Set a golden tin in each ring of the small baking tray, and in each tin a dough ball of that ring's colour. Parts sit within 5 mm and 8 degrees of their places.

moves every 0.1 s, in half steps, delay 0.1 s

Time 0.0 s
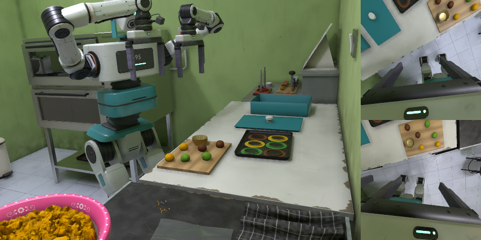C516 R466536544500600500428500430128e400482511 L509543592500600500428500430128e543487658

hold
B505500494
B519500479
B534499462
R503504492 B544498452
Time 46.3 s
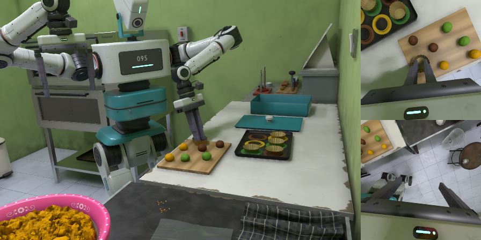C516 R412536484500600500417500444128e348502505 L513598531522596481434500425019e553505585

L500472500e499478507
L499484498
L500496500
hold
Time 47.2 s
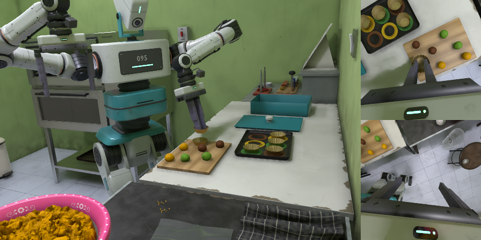C516 R412536484500600500417500444128e348502505 L516587531522596481434500425019e554498589

L601472494
L607488494
L609498493
L609502493e523514547
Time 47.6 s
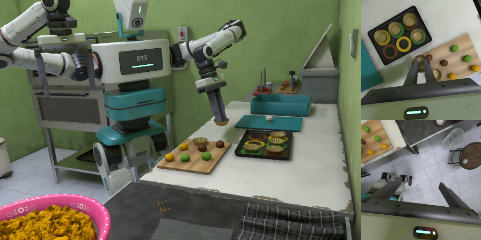C516 R412536484500600500417500444128e348502505 L537581529522596481434500425019e561498602

L608514496e517514536
L602528496
L580550496
L557566497
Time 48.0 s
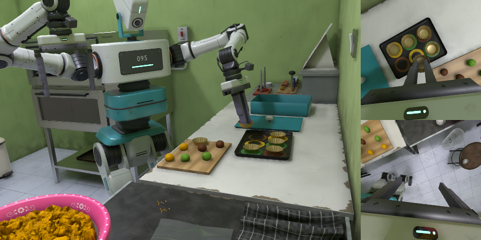C516 R412536484500600500417500444128e348502505 L560586528522596481434500425019e565503610

L532568498
L513560499
L502546499
L499530498
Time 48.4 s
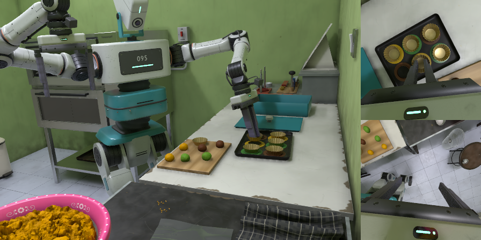C516 R412536484500600500417500444128e348502505 L566600528522596481434500425019e567510610

L499516498
hold
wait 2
L499498503500500500495
hold
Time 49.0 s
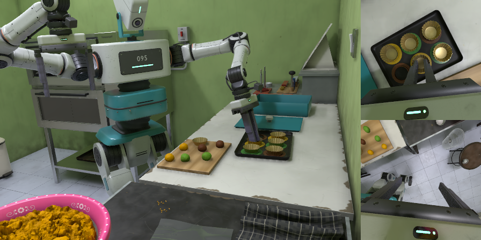C516 R412536484500600500417500444128e348502505 L566603527522596481434500425019e567512609

L500500500
hold
hold
hold
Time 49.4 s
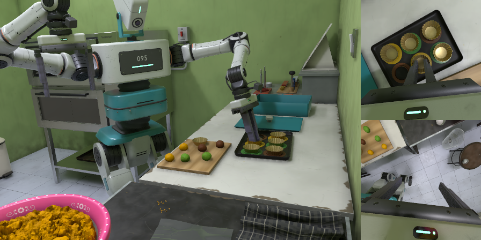C516 R412536484500600500417500444128e348502505 L566603528522596481434500425014e567512609

hold
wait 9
L500476500
L498452501
L485430500
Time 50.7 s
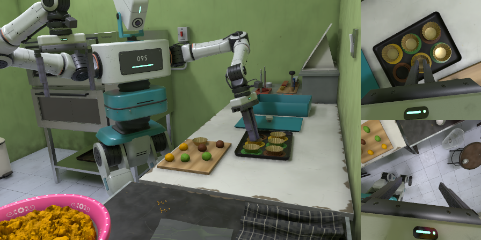C516 R412536484500600500417500444128e348502505 L566599528522596481434500425014e567511609

L468422500e493460505
L443430503e488456498
L421448506
L407470505
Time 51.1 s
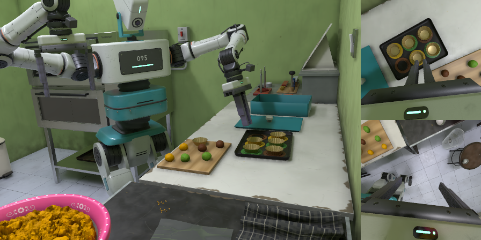C516 R412536484500600500417500444128e348502505 L557584528522596481434500425014e566503611

L403486504
L401496505
L401502505
L401508505
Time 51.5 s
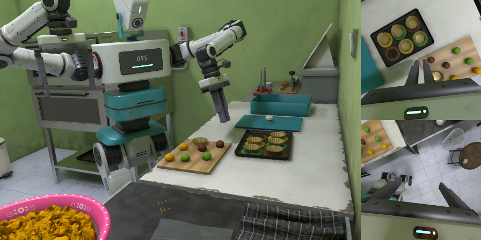C516 R412536484500600500417500444128e348502505 L535581529523595481434500425014e562499604

L405516506e467488444
L418534505
L434548503
L460552503
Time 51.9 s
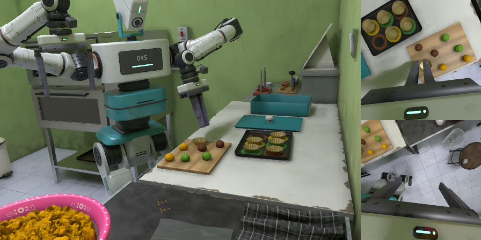C516 R412536484500600500417500444128e348502505 L516587531523596481434501425014e555497592

L486544501
L498526501
hold
hold
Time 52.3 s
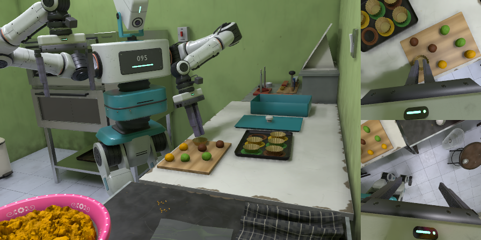C516 R412536484500600500417500444128e348502505 L513594531522596481434500425014e553501586

hold
L502516499
L502532499
L500534500
L500526500
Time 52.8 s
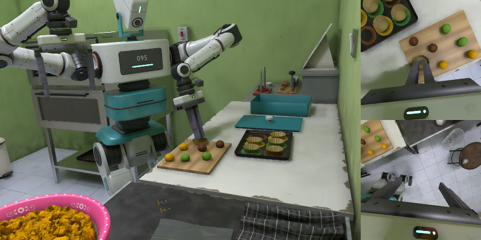C516 R412536484500600500417500444128e348502505 L513598531522596481434500425014e553503586

hold
hold
hold
L500500500
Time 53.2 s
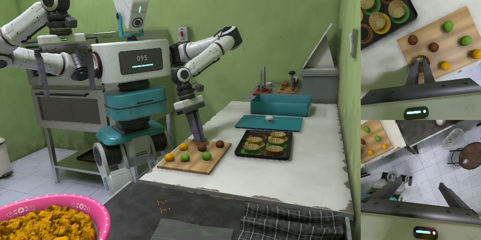C516 R412536484500600500417500444128e348502505 L513601531522596481434500425014e553505585

L500500500500500500506
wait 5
L500502500
L500500500
L500488500
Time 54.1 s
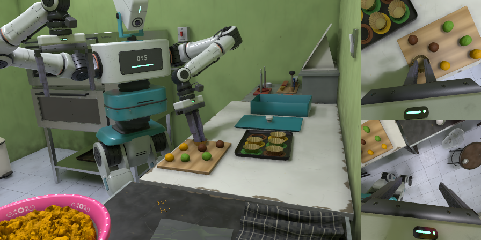C516 R412536484500600500417500444128e348502505 L513601531522596481434500425020e553505585

L500472500
L500466500
L500470500
L502482499
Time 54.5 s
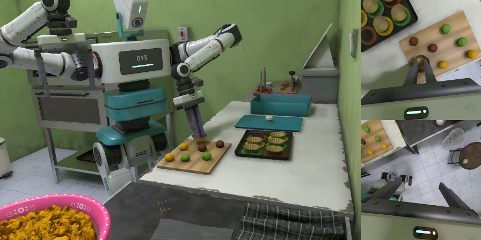C516 R412536484500600500417500444128e348502505 L513595531522596481434500425020e553503586

hold
L500500500
hold
L500496500
L504476500
